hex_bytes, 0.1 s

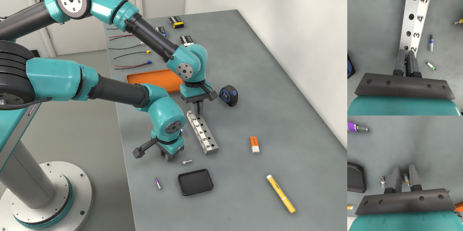R 6 747 450, 2 100 0, -71 1 71, 20. L 108 710 607, 14 92 -36, -95 1 -32, 8. Camera 759, 3 77 63, 100 -4 0

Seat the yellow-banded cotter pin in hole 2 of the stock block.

800800800800800800FFF800800800800800800C18
